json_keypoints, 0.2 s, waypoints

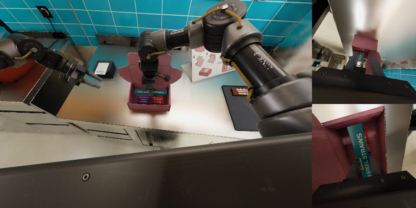R 517 -23 109, 0 0 -100, -99 14 0, 31. L 553 255 177, -10 -70 -70, 99 -14 0, 39. Base. Camera 116 -6 652, 50 -6 -86, -11 -99 0
{"right": {"points": [517.7, -23.1, 229.1, 542.6, -26.7, 109.0, 492.2, -19.5, 109.1]}, "left": {"points": [565.5, 338.8, 261.8, 582.2, 250.3, 177.3, 524.0, 258.7, 177.4]}, "base": [0.0, 0.0, 0.000]}

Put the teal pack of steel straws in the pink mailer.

{"right": {"points": [517.7, -24.4, 189.5, 537.8, -27.2, 69.5, 497.1, -21.4, 69.6]}, "left": {"points": [565.7, 338.2, 261.9, 582.4, 249.8, 177.3, 524.3, 258.2, 177.4]}, "base": [-0.1, 0.0, 0.000]}
